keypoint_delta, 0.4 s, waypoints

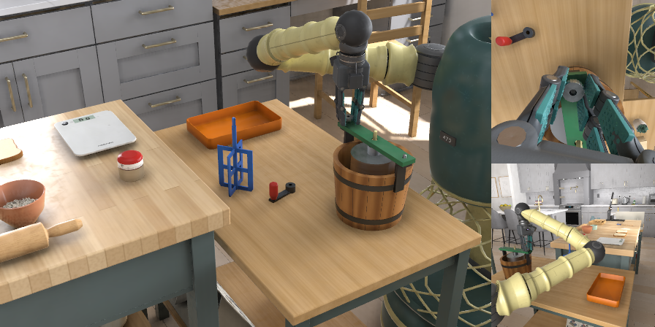R 246 771 1562, 0 100 1, 99 0 14, 25. Camera 1010, -1 50 86, 100 2 0

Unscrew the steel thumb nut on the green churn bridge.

R500499499492500487511500512
